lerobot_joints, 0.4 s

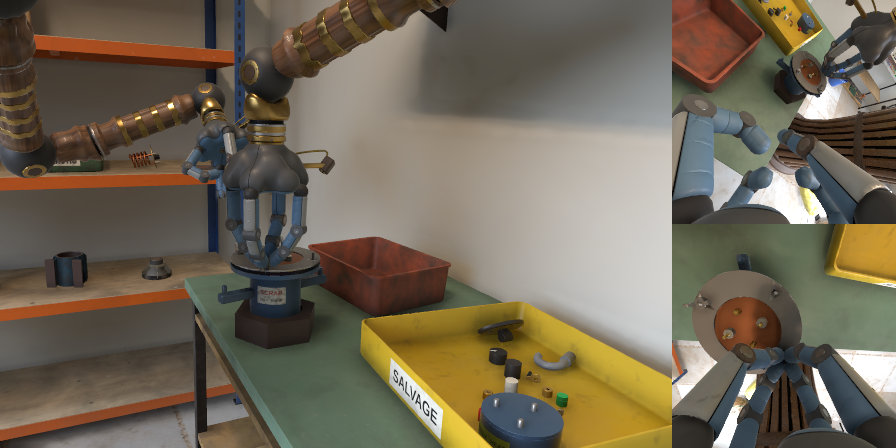R joints 24 99 -117 135 77 -65 -108, 404 -32 160, 0 -1 -100, -77 -64 0, 8, tips 0 -13 177, 13 0 177, 0 14 178, -14 0 177. L joints 87 47 -81 113 101 -99 110, 499 291 219, -11 -76 -65, -10 -64 76, 14, tips 0 0 178, 34 0 132, 0 -34 132, -34 0 132. Torso joints 397. Base. Camera 16 -762 401, 57 79 -22, 82 -58 4
{"right_j1.pos": 24.4, "right_j2.pos": 99.0, "right_j3.pos": -116.6, "right_j4.pos": 135.4, "right_j5.pos": 76.9, "right_j6.pos": -65.4, "right_j7.pos": -107.9, "right_grip.pos": 4, "right_thumb_x.pos": 0.0, "right_thumb_y.pos": -13.5, "right_thumb_z.pos": 177.5, "right_index_x.pos": 13.3, "right_index_y.pos": 0.0, "right_index_z.pos": 177.0, "right_middle_x.pos": -0.1, "right_middle_y.pos": 14.4, "right_middle_z.pos": 177.5, "right_ring_x.pos": -13.5, "right_ring_y.pos": 0.4, "right_ring_z.pos": 177.1, "left_j1.pos": 87.3, "left_j2.pos": 47.0, "left_j3.pos": -81.1, "left_j4.pos": 113.2, "left_j5.pos": 101.2, "left_j6.pos": -99.1, "left_j7.pos": 110.5, "left_grip.pos": 7, "left_thumb_x.pos": 0.0, "left_thumb_y.pos": 0.0, "left_thumb_z.pos": 178.5, "left_index_x.pos": 34.1, "left_index_y.pos": -0.2, "left_index_z.pos": 132.3, "left_middle_x.pos": 0.0, "left_middle_y.pos": -34.1, "left_middle_z.pos": 131.8, "left_ring_x.pos": -34.0, "left_ring_y.pos": -0.1, "left_ring_z.pos": 132.3, "t1.pos": 397.4, "forward.pos": 0.0, "left.pos": 0.0, "turn_left.pos": 0.0}

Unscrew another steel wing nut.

{"right_j1.pos": 23.5, "right_j2.pos": 101.1, "right_j3.pos": -117.5, "right_j4.pos": 135.6, "right_j5.pos": 77.5, "right_j6.pos": -63.2, "right_j7.pos": -130.9, "right_grip.pos": 0, "right_thumb_x.pos": 0.0, "right_thumb_y.pos": -9.3, "right_thumb_z.pos": 175.5, "right_index_x.pos": 7.2, "right_index_y.pos": 0.9, "right_index_z.pos": 174.0, "right_middle_x.pos": 0.8, "right_middle_y.pos": 8.5, "right_middle_z.pos": 174.6, "right_ring_x.pos": -7.7, "right_ring_y.pos": -2.5, "right_ring_z.pos": 174.3, "left_j1.pos": 87.4, "left_j2.pos": 46.9, "left_j3.pos": -81.2, "left_j4.pos": 113.2, "left_j5.pos": 101.1, "left_j6.pos": -99.1, "left_j7.pos": 110.4, "left_grip.pos": 7, "left_thumb_x.pos": 0.0, "left_thumb_y.pos": -0.8, "left_thumb_z.pos": 178.4, "left_index_x.pos": 34.2, "left_index_y.pos": -0.2, "left_index_z.pos": 132.3, "left_middle_x.pos": 0.1, "left_middle_y.pos": -34.0, "left_middle_z.pos": 131.6, "left_ring_x.pos": -33.9, "left_ring_y.pos": -0.3, "left_ring_z.pos": 132.6, "t1.pos": 398.0, "forward.pos": 0.0, "left.pos": 0.0, "turn_left.pos": 0.0}
